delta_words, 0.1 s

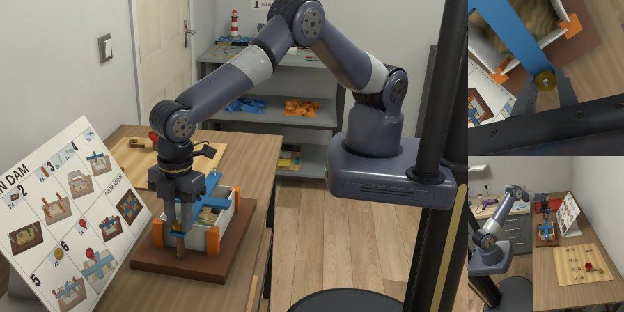R -110 538 835, 1 100 0, 85 -1 -52, 28. Base. Camera 1492, 0 42 91, 100 -1 0

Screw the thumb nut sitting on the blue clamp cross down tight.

R up 1 cw 27 close 28 B500500500
